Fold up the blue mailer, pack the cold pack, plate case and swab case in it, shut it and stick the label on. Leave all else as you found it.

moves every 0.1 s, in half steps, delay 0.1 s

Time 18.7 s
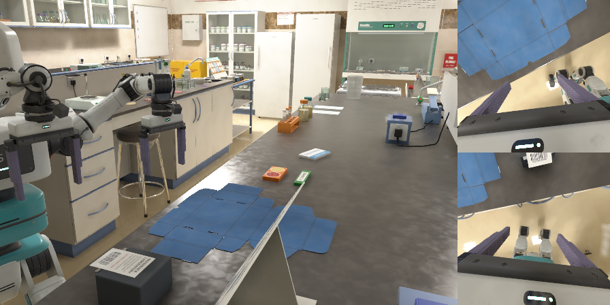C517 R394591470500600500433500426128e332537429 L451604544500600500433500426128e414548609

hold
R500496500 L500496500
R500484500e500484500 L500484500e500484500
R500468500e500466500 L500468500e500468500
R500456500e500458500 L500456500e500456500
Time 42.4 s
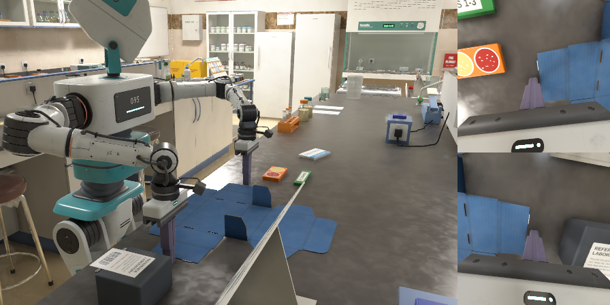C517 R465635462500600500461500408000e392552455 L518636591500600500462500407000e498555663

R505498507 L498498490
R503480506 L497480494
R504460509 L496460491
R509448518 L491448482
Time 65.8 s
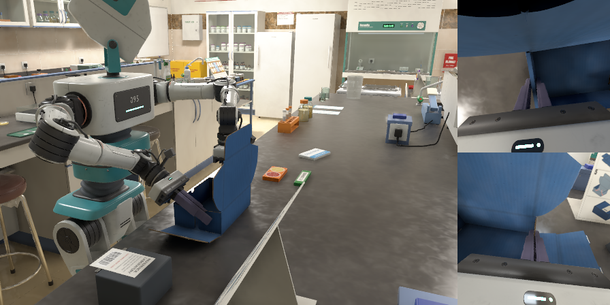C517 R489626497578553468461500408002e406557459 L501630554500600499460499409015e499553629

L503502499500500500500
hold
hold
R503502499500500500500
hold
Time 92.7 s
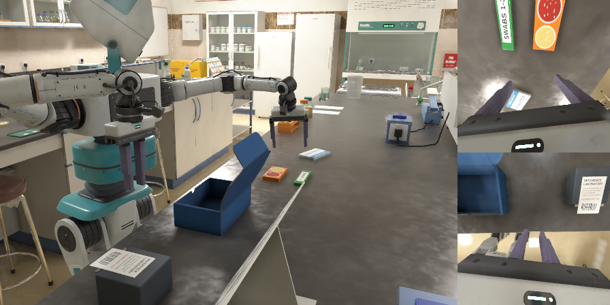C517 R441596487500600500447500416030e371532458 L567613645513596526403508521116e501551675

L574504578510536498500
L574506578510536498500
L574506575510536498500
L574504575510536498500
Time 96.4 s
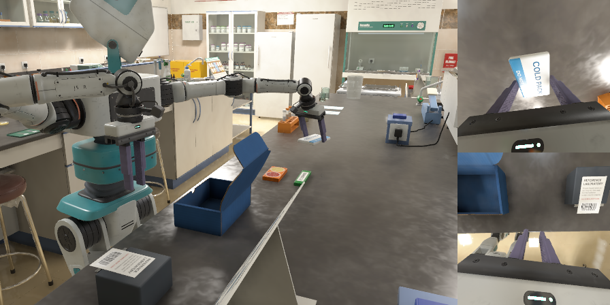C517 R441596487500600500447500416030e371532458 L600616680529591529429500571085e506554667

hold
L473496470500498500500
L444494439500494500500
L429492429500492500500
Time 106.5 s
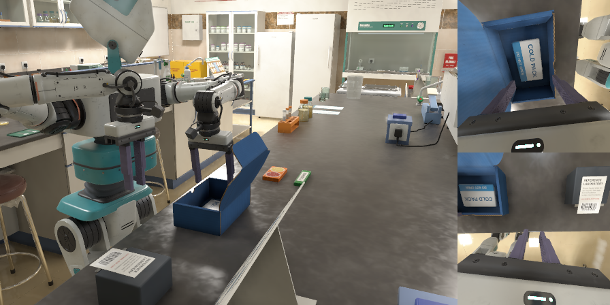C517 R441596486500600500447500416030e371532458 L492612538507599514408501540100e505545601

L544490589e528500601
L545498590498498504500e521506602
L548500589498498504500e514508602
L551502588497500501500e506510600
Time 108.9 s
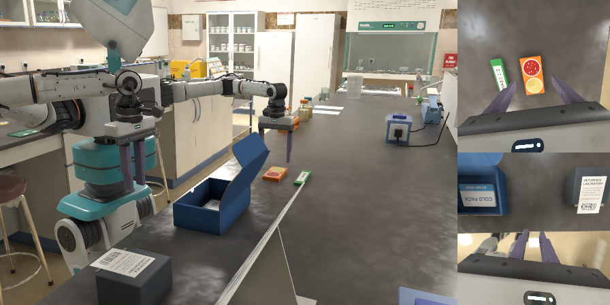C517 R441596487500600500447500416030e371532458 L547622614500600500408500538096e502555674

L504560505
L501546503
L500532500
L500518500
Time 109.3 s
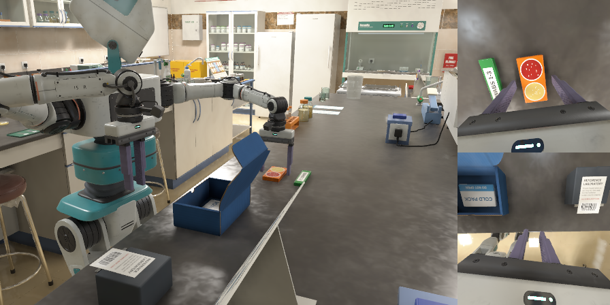C517 R441596487500600500447500416030e371532458 L548633615500600500408500538096e502557674

L500506500
hold
L500498500500500500461
hold
L500500500
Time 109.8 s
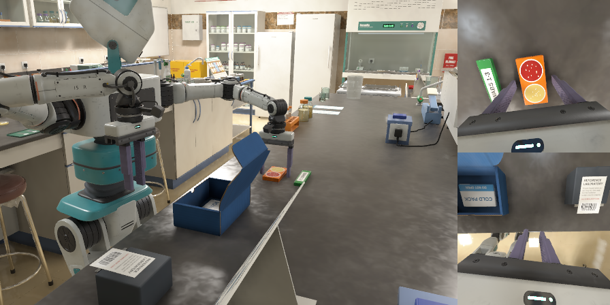C517 R441596487500600500446500416030e371532458 L548635615500600500408500538096e502558674

hold
hold
hold
L500494500
L496466498500500500492
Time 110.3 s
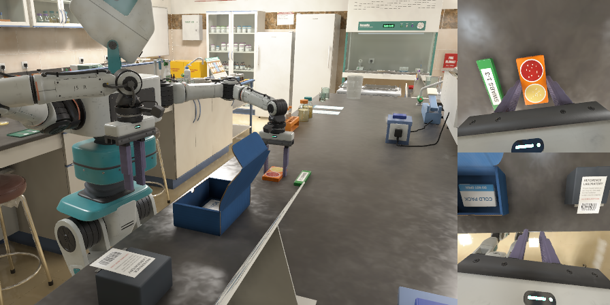C517 R441596487500600500447500416030e371532458 L548635615500600500408500538065e502558674

L492434494
L491418491
L490422493
L496452495
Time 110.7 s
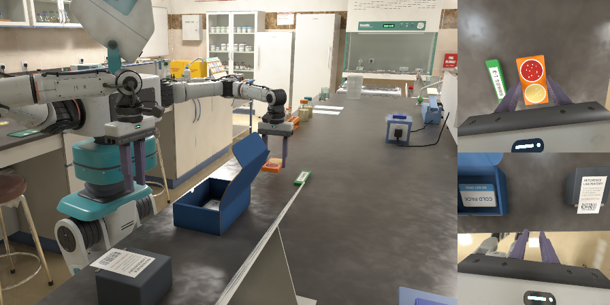C517 R441596487500600500446500416030e371532458 L546623614501600500408501538065e502555675

L499484497
hold
hold
L466492471500502500500
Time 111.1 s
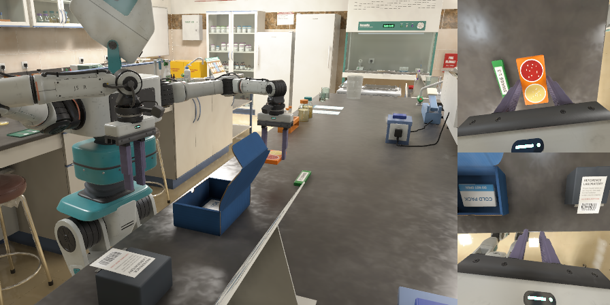C517 R441596487500600500446500416030e371532458 L546617613500600500408500538065e502554674

L429486442e507488488
L415482430
L417482429499502502500
L420484428
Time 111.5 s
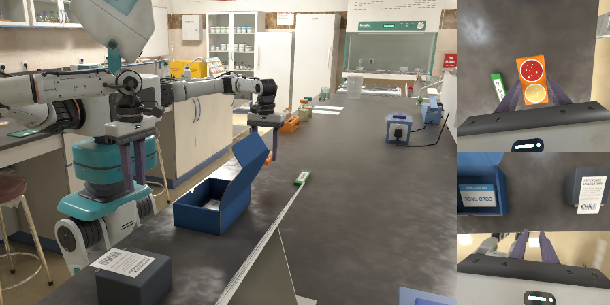C517 R441596487500600500446500416030e371532458 L534614603501600501408501539065e503552672

L422486425499502502500
L428488419e525482436
L435490414
L445494408
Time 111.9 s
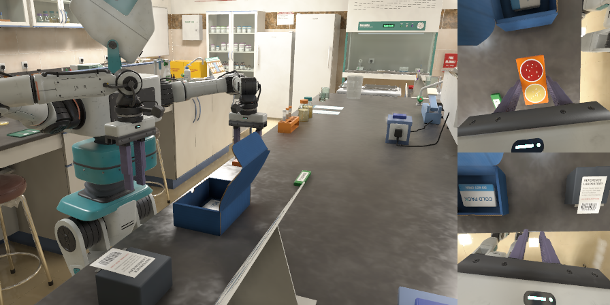C517 R441596487500600500447500416030e371532458 L519611589501600500408500540065e508550661

L452498402499502502500
L456500400e513488403
L456500400
L456498400
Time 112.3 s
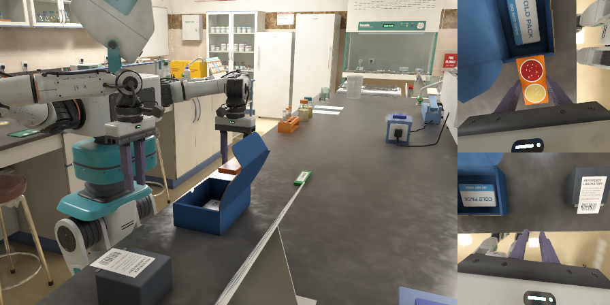C517 R441596487500600500447500416030e371532458 L506610565500600501409499541065e513547640

L457500401
L457506401
L458514403e478502405
L464540418e477510420
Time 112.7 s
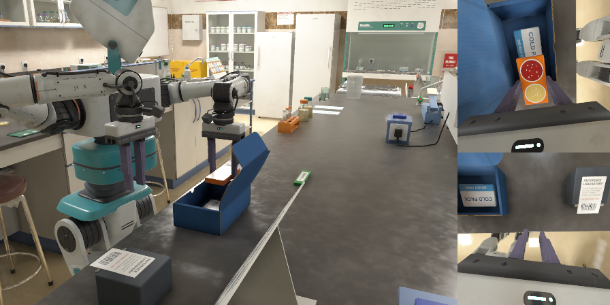C517 R441596487500600500446500416030e371532458 L496611543500600501409499541065e511547616

L473564436
L486574463
L496568486
L500550500
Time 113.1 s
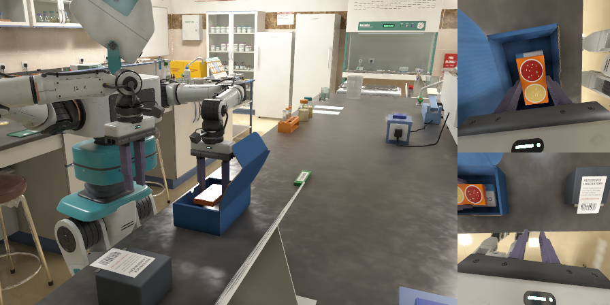C517 R441596486500600500446500416030e371533458 L490621530500600501409499541065e506552602

L502532501
L502516501
hold
hold
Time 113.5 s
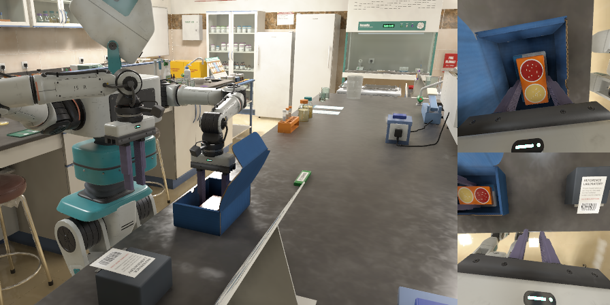C517 R441596487500600500447500416030e371532458 L490630529500600500409500541065e507556602

L500500500
hold
hold
hold
L500500500500500500516
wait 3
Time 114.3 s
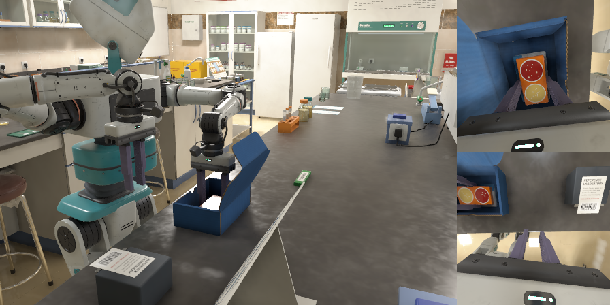C517 R441596487500600500446500416030e371533458 L490630529500600500409500541066e507556602

hold
hold
L500498500
L496468507
L494430515
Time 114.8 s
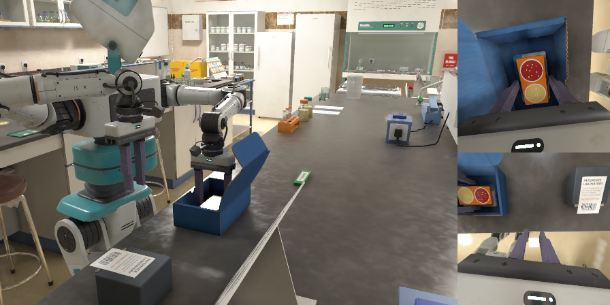C517 R441596487500600500446500416030e371533458 L490629529500600500409500541081e507556602

L500414534
L510420553
L524442569502498501500e518468568
L537464580e519482580
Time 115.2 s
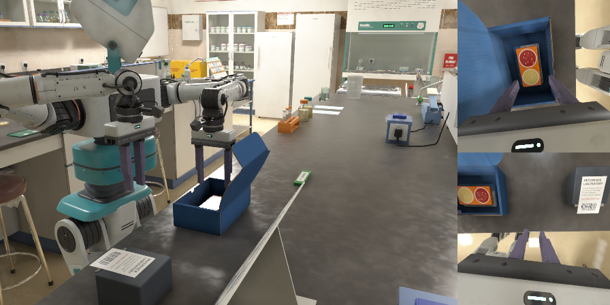C517 R441596487500600500447500416030e371533458 L491612538500600499409501541081e509548609

L542482588e518496591
L545494590e512500592
L548498589
L548500589
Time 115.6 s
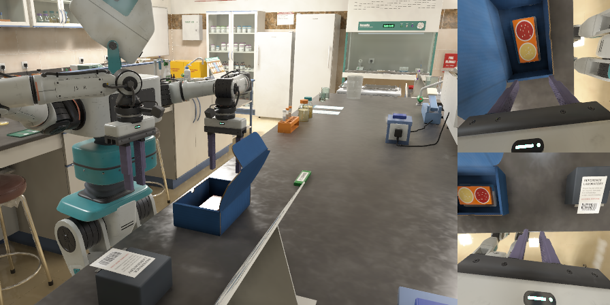C517 R441596487500600500447500416030e371533458 L500609557500600500408500540081e512546628

L554500585
L562502580500498500484
L569506570
L576508565e487506554
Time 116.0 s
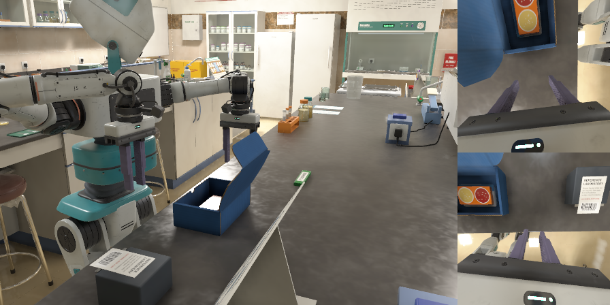C517 R441596487500600500447500416030e371533458 L513609575500600499408500539081e511549648

L584508556e489500537
L588510548
L590512543
L591514541
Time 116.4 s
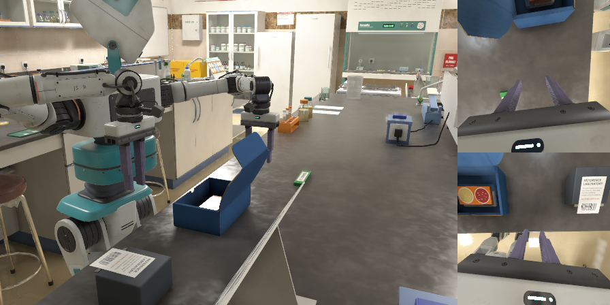C517 R441596487500600500446500416030e371533458 L531611587499600499408499539065e509550658

L592514540501498498500
L591512537
L591512537
L593512538
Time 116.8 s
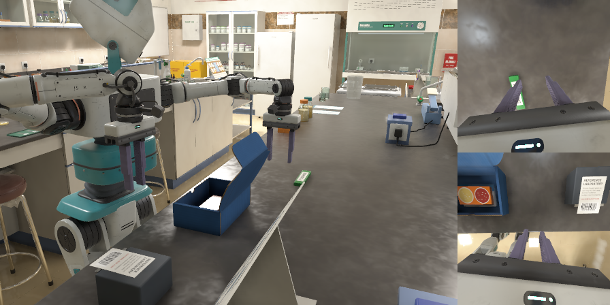C517 R441596487500600500446500416030e371533458 L551614596499600500408499539065e509552658

L593514538e511500467
L590514536e510496460
L560506523e507498470
L524502506
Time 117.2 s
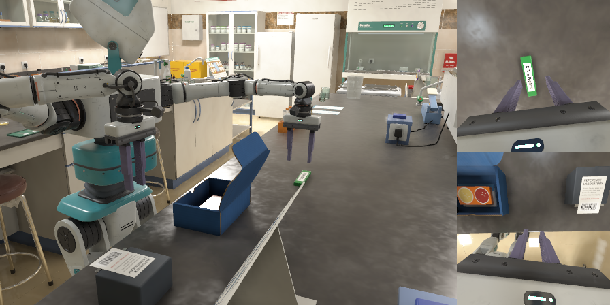C517 R441596487500600500446500416030e371533458 L569617604499600500408499539065e511553651

L505498498
hold
hold
hold
L505532498
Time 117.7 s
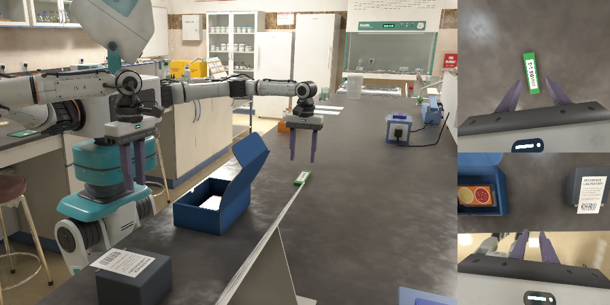C517 R441596487500600500447500416030e371533458 L572617605500600500408500539065e512553649

L508562497
L508572497
L505560498
L501546498
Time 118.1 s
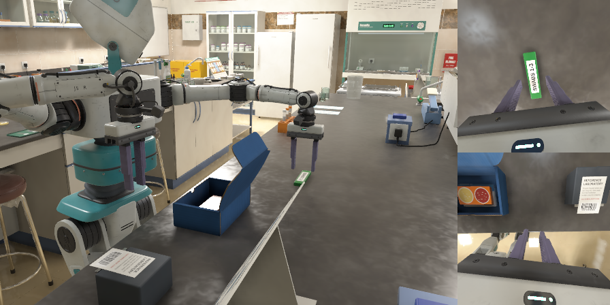C517 R441596487500600500447500416030e371533458 L573627604500600500408500539065e512557648

L500532500
L500516500
L500506500
hold
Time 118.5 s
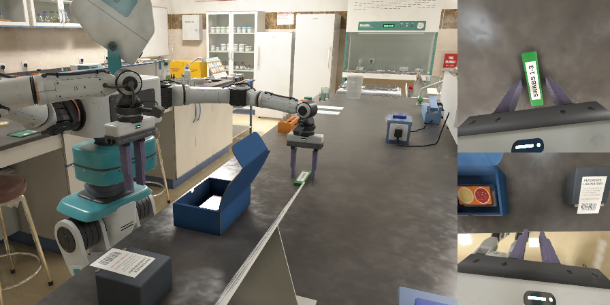C517 R441596487500600500447500416030e371533458 L573635604500600500408500539065e512561648

L500500500500500500462
hold
hold
hold
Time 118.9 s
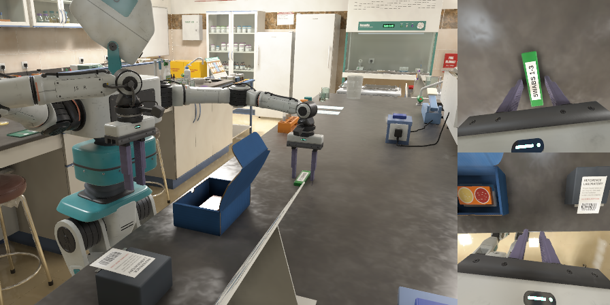C517 R441596487500600500446500416030e371533458 L573635604500600500408500539048e512561648

hold
hold
L500494500
L496464498
L490432497
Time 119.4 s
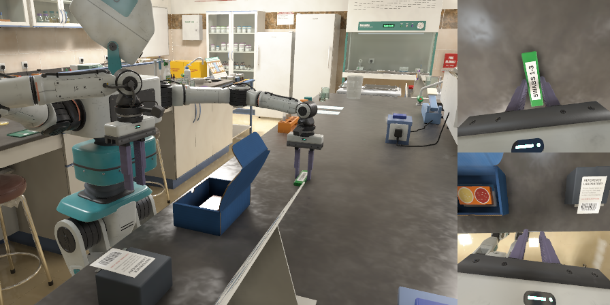C517 R441596487500600500446500416030e371533458 L573635604500600500408500539035e512561648

L486418497e500462509
L488424498e496460507
L494454499e500480500
L497486501e501498498
